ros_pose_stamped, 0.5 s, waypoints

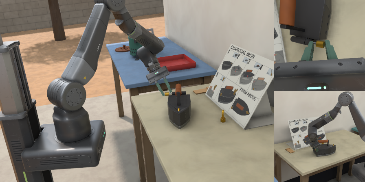R 466 315 888, 38 -37 -85, -92 -14 -36, 29. Camera 418 -1144 1469, -6 93 -36, 99 3 -10
pose: {position: {x: 0.4656, y: 0.3147, z: 0.8879}, orientation: {x: 0.702, y: -0.657, z: 0.275, w: 0.004}}
gripper: {position: 0.0289}

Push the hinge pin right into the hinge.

pose: {position: {x: 0.4663, y: 0.3140, z: 0.9090}, orientation: {x: 0.701, y: -0.657, z: 0.278, w: 0.005}}
gripper: {position: 0.0449}
